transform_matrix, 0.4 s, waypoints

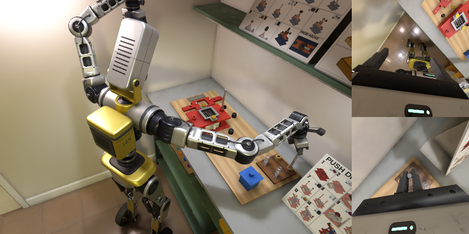R 445 -690 182, 19 -32 -93, -87 -49 0, 11. L 343 211 567, 0 0 -100, 0 -100 0, 110. Base. Camera -439 -603 987, 61 44 -66, 59 -81 0
right matrix: 0.457 -0.870 0.186 0.445 -0.808 -0.494 -0.322 -0.690 0.372 -0.003 -0.928 0.182; gripper: 0.011
left matrix: 1.000 0.001 -0.001 0.343 0.001 -1.000 0.000 0.211 -0.001 0.000 -1.000 0.567; gripper: 0.110
base: 0.000 0.000 0.000

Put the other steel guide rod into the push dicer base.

right matrix: 0.466 -0.865 0.185 0.444 -0.802 -0.502 -0.325 -0.666 0.375 0.003 -0.927 0.226; gripper: 0.000
left matrix: 1.000 0.001 -0.001 0.343 0.001 -1.000 0.000 0.212 -0.001 0.000 -1.000 0.567
base: 0.000 0.000 0.001
